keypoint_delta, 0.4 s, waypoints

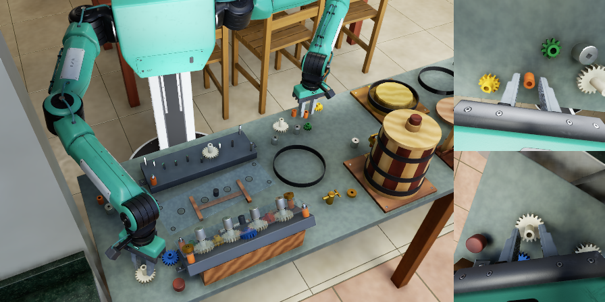R -225 1052 565, -8 98 -16, -89 0 46, 31. L 282 1066 1193, -1 100 -1, -92 -1 -39, 31. Base. Camera 1092, 0 73 68, 100 1 0

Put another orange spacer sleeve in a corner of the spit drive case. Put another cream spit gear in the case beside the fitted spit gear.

R500506501501501499501501500 L499504501502499500502499500 B500500500
